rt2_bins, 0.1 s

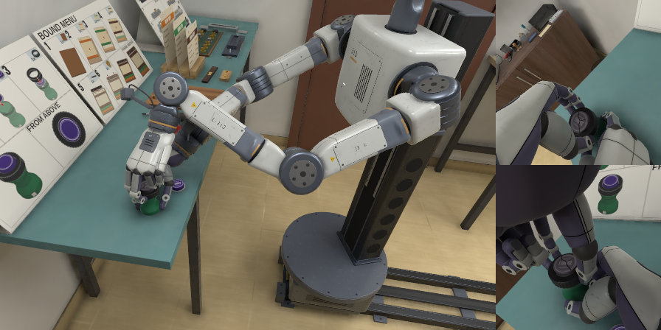R 710 205 14, 15 72 -67, 98 -19 0, 25, tips 15 19 124, 14 73 125, 6 45 63, -10 42 56, -22 42 51. L 710 209 69, 0 -1 -100, -56 -83 0, 43, tips 18 -17 124, 24 -75 126, 5 -75 125, -10 -43 56, -22 -41 51. Base. Camera 650 791 599, -21 -75 -63, -97 22 7

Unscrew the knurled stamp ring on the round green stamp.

0 128 128 128 128 128 128 230 128 128 128 128 128 128 128 128 128 128 128 128 128 128 128 128 128 128 128 127 157 180 128 128 128 128 128 128 128 128 128 128 128 128 128 128 128 128 128 128
